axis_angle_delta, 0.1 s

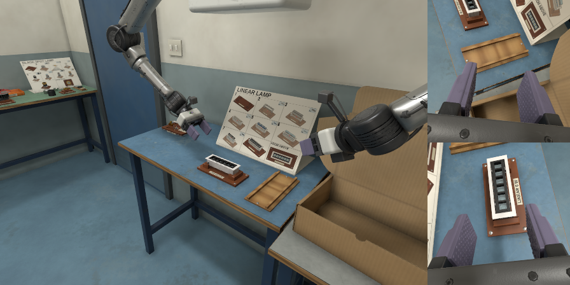R 1 -190 145, 1 82 -58, 100 -2 0, 60. L 71 268 253, -41 -71 -57, -87 50 0, 50. Base. Camera 661 434 526, -69 -59 -42, -64 76 -1

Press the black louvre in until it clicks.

done
